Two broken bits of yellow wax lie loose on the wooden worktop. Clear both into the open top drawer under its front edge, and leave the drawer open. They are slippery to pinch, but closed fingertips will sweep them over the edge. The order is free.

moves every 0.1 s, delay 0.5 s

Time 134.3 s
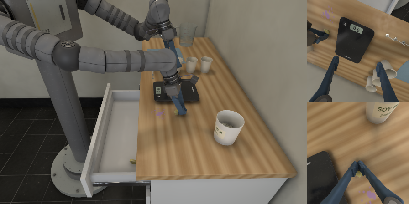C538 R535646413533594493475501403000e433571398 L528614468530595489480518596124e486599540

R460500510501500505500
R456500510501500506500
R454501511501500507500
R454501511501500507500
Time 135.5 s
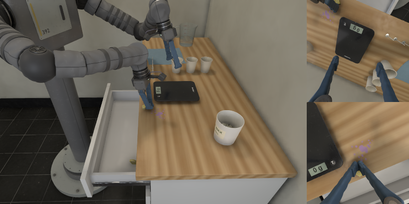C538 R497646423519598495475500403000e421566375 L528614468530595489480518596124e486599540

hold
hold
hold
R499496498
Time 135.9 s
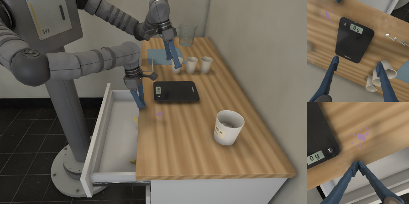C538 R489646425517598496475500403000e418567371 L528614468530595489480518596124e486599540

R497490496500500500540
R494479493500500500540
R491468489500500500540
R488457486500500500540
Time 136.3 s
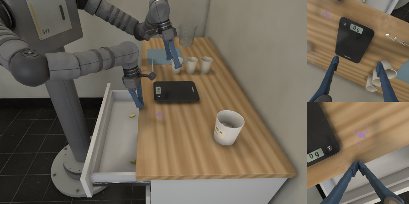C538 R488646425517599496475500403000e418566371 L528614468530595489480518596124e486599540

R487451483500500501540
R487453484500500501540
R489459486500500501540e486477486
R491470490500500501540
